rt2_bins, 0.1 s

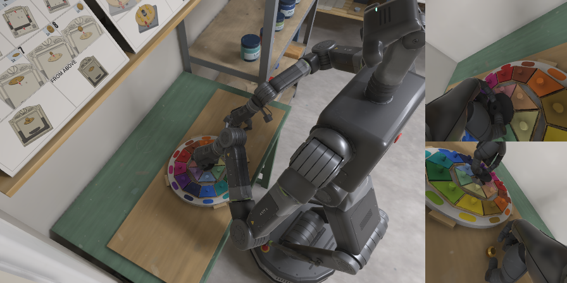R 396 44 31, 0 0 -100, 59 81 0, 20, tips 17 22 106, 17 71 107, 6 43 74, -10 41 66, -21 39 60. L 378 266 66, 1 0 -100, -76 -65 -1, 13, tips 18 -27 107, 19 -65 108, 7 -45 63, -10 -43 56, -22 -42 51. Base. Camera -84 637 1051, 43 -39 -82, -73 -68 -6

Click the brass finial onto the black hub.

0 128 128 127 128 128 128 200 128 128 128 128 128 128 128 128 128 128 128 128 128 128 128 128 128 128 128 128 128 255 128 128 128 128 128 128 128 128 128 128 128 128 128 128 128 128 128 128
